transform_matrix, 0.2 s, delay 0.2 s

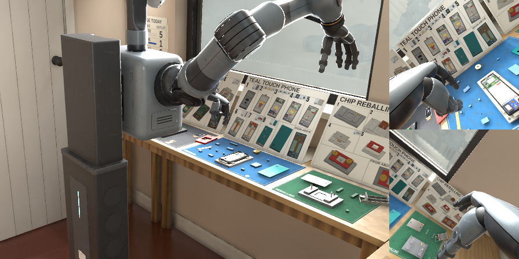R 467 -421 437, 1 0 -100, 100 0 1, 96, tips 17 -13 122, 29 106 123, 6 107 125, -18 107 121. L 482 61 136, -1 -3 -100, -100 2 0, 13, tips 17 -26 124, 25 -67 125, 6 -44 75, -13 -40 67. Base. Camera -721 -1128 667, 63 70 -32, 75 -66 3
right matrix: -0.003 1.000 0.006 0.467 1.000 0.003 0.001 -0.421 0.001 0.006 -1.000 0.437; gripper: 0.096; thumb: 0.017 -0.013 0.122; index: 0.029 0.106 0.123; middle: 0.006 0.107 0.125; ring: -0.018 0.107 0.121
left matrix: -0.020 -1.000 -0.005 0.482 -0.999 0.021 -0.030 0.061 0.030 0.005 -1.000 0.136; gripper: 0.013; thumb: 0.017 -0.026 0.124; index: 0.025 -0.067 0.125; middle: 0.006 -0.044 0.075; ring: -0.013 -0.040 0.067
base: 0.000 0.000 0.000

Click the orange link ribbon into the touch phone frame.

right matrix: -0.003 1.000 0.006 0.466 1.000 0.003 0.001 -0.421 0.001 0.006 -1.000 0.437
left matrix: -0.021 -1.000 -0.006 0.482 -0.999 0.021 -0.029 0.061 0.030 0.005 -1.000 0.136; gripper: 0.002; thumb: 0.017 -0.033 0.124; index: 0.024 -0.057 0.125; ring: -0.013 -0.041 0.067
